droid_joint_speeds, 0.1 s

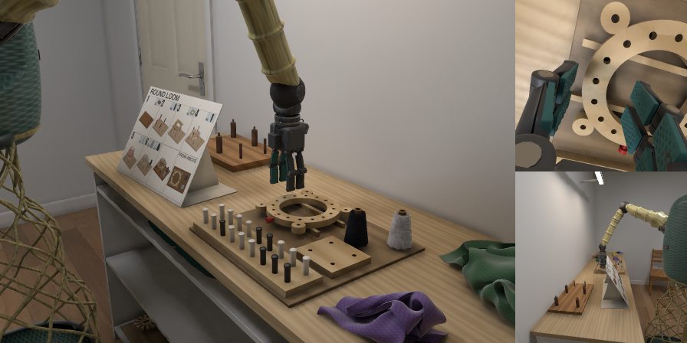R joints 129 41 -3 102 -52 -28 15, 649 -534 90, 0 0 -100, -3 -100 0, 58. Torso joints 766. Base. Camera -97 -1460 521, 55 77 -33, 81 -58 -1

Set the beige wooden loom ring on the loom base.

[-0.20, -0.04, 0.05, -0.07, 0.01, 0.11, 0.02, 0.48, -0.001, 0.000, 0.000, 0.00]
